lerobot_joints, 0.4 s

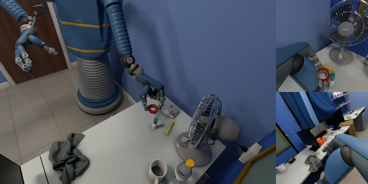R joints 126 27 32 129 -4 49 20, 658 -17 316, 28 78 -56, 95 -31 4, 154, tips 26 -17 196, 37 167 199, 7 168 200, -22 168 194. L joints 116 7 -20 83 112 26 -14, 771 687 150, 45 13 -88, 30 -95 1, 33, tips 27 -35 198, 27 -116 200, 11 -71 102, -19 -69 90. Torso joints 298. Camera 1354 623 817, -72 -4 -69, -12 99 6
{"right_j1.pos": 125.8, "right_j2.pos": 26.9, "right_j3.pos": 32.3, "right_j4.pos": 129.4, "right_j5.pos": -4.3, "right_j6.pos": 48.7, "right_j7.pos": 20.4, "right_grip.pos": 100, "right_thumb_x.pos": 26.3, "right_thumb_y.pos": -17.3, "right_thumb_z.pos": 196.4, "right_index_x.pos": 37.1, "right_index_y.pos": 167.0, "right_index_z.pos": 198.5, "right_middle_x.pos": 7.0, "right_middle_y.pos": 167.8, "right_middle_z.pos": 199.6, "right_ring_x.pos": -22.1, "right_ring_y.pos": 168.4, "right_ring_z.pos": 193.7, "left_j1.pos": 115.8, "left_j2.pos": 7.0, "left_j3.pos": -20.2, "left_j4.pos": 83.2, "left_j5.pos": 112.2, "left_j6.pos": 25.8, "left_j7.pos": -14.0, "left_grip.pos": 21, "left_thumb_x.pos": 26.5, "left_thumb_y.pos": -35.2, "left_thumb_z.pos": 198.2, "left_index_x.pos": 26.6, "left_index_y.pos": -115.8, "left_index_z.pos": 199.7, "left_middle_x.pos": 11.0, "left_middle_y.pos": -71.4, "left_middle_z.pos": 101.7, "left_ring_x.pos": -18.5, "left_ring_y.pos": -69.0, "left_ring_z.pos": 89.7, "t1.pos": 297.8}

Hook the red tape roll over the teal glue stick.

{"right_j1.pos": 125.8, "right_j2.pos": 27.0, "right_j3.pos": 32.3, "right_j4.pos": 129.4, "right_j5.pos": -4.3, "right_j6.pos": 48.7, "right_j7.pos": 20.4, "right_grip.pos": 100, "right_thumb_x.pos": 26.3, "right_thumb_y.pos": -17.3, "right_thumb_z.pos": 196.4, "right_index_x.pos": 37.1, "right_index_y.pos": 167.0, "right_index_z.pos": 198.5, "right_middle_x.pos": 7.0, "right_middle_y.pos": 167.8, "right_middle_z.pos": 199.6, "right_ring_x.pos": -22.1, "right_ring_y.pos": 168.4, "right_ring_z.pos": 193.7, "left_j1.pos": 115.8, "left_j2.pos": 7.2, "left_j3.pos": -20.9, "left_j4.pos": 83.5, "left_j5.pos": 111.6, "left_j6.pos": 25.5, "left_j7.pos": -13.6, "left_grip.pos": 11, "left_thumb_x.pos": 27.4, "left_thumb_y.pos": -45.6, "left_thumb_z.pos": 196.5, "left_index_x.pos": 27.8, "left_index_y.pos": -105.9, "left_index_z.pos": 198.1, "left_middle_x.pos": 11.0, "left_middle_y.pos": -70.8, "left_middle_z.pos": 102.0, "left_ring_x.pos": -18.5, "left_ring_y.pos": -68.6, "left_ring_z.pos": 90.0, "t1.pos": 297.8}
